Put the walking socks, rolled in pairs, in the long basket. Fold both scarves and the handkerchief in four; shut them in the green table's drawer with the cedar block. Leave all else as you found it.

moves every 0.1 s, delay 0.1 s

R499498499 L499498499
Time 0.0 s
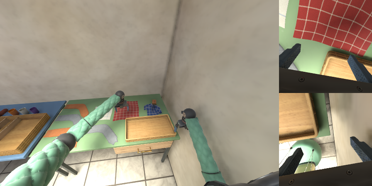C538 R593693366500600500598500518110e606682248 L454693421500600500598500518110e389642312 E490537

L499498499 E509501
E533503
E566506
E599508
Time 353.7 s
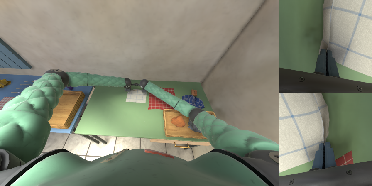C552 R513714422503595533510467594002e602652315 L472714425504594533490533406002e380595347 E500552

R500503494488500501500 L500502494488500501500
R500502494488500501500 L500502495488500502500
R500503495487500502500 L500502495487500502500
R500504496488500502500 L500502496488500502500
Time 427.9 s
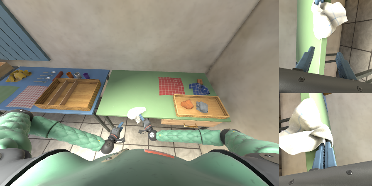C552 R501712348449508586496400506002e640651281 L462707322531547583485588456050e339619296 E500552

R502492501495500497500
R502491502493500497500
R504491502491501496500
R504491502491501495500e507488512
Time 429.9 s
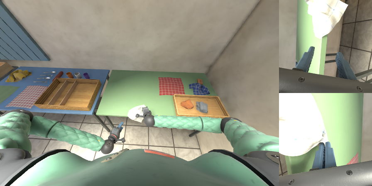C552 R510705361484563576488422561002e640643297 L462707321531547583485588456050e339619296 E500552

R507500510493508499500
R508501511493508500500
R509502513493508500500
R508502513493508499500
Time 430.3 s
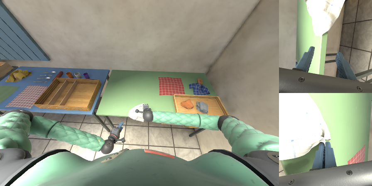C552 R513705366492570571494428570002e638643299 L462707321531547583485588456050e339619296 E500552

R508502512493508499500
R507501511494507500500
R506501509495505500500
R505501506497503500500
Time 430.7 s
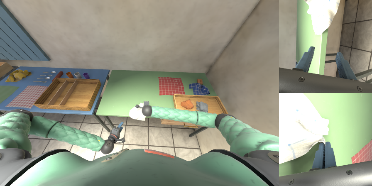C552 R516707372501577564502436577002e635643302 L462707321531547583485588456050e339619296 E500552

R503499503498502500500
hold
hold
hold
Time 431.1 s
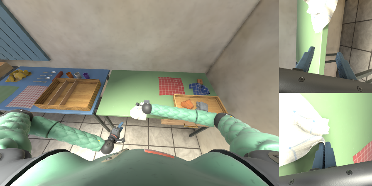C552 R517707373503579561504439579002e634643303 L462707321531547583485588456050e339619296 E500552

hold
hold
R502500499
hold
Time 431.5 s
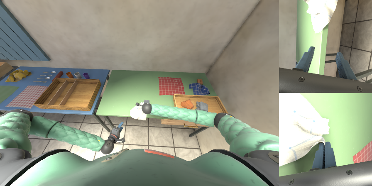C552 R517707373503579561504439579002e634643303 L462707321531547583485588456050e339619296 E500552

R501499498
hold
hold
hold
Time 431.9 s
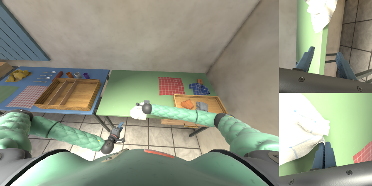C552 R517707373503579561504438579002e634643303 L462707321531547583485588456050e339619296 E500552

R501499501499499499500 L505500499501498501500
R501499502498497499500 L510501499503497502500
R501498503496496498500 L516502499504496503500
R501498503494495497500 L520502499505495504500e525524509
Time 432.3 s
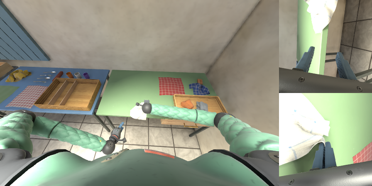C552 R517707374502580560501440580002e635642305 L465708322527545585484589458050e344624297 E500552

R501499504493494497500 L523503498506494504500e531528510
R501499505492493497500 L525504499506493504500e534531508
R500499505492493496500 L526505499506493505500e535532505
R500498505492493496500 L524504499506493505500e535530504
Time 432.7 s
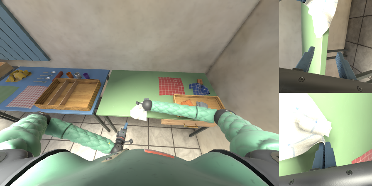C552 R517707376501586551490449586002e634638309 L475710321517539590483591463050e357637299 E500552

R500498504492493496500 L524503499507493505500e536529503
R500499504492493496500 L524504499507493504500e536527502
R500499503493492497500 L524504500506495501500e531522502
R500498504493492498500 L524503500505497498500e526518501
